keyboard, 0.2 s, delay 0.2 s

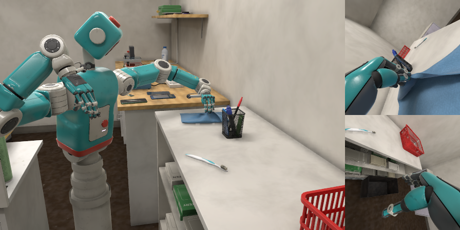R -214 215 681, 0 100 0, 83 0 -56, 63, tips 10 -8 81, 14 69 82, 3 70 83, -8 70 80, -19 69 68. L 142 361 1141, 6 81 -58, -9 58 81, 0, tips 9 -28 83, 15 -30 82, 2 -32 84, -9 -28 80, -18 -30 72. Camera 409, 0 32 95, 100 0 0

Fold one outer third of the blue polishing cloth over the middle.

L> a3 f7 w13 k2
